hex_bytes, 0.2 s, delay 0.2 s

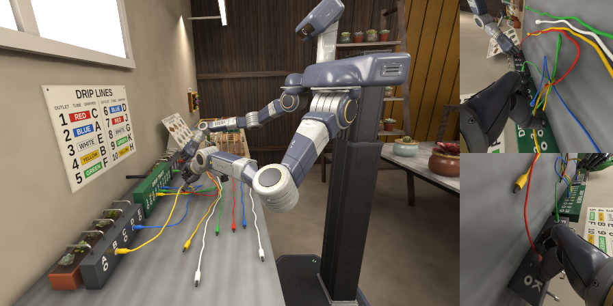R -291 424 1211, -66 73 14, -1 17 -99, 0, tips 19 35 106, 20 53 108, 7 45 62, -10 42 56, -22 42 51. L -207 398 820, -66 75 1, -1 -1 -100, 29, tips 16 -16 107, 16 -77 108, 6 -43 74, -10 -40 66, -22 -39 59. Base. Camera 458, -1 30 95, 100 4 0

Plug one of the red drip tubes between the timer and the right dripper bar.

800800800800800800FE68008008008008008008008008008008008008008008008C381D79B8018B3806C777FF7F07FD7F77FF8078007EC8047F380080D800800800800800800
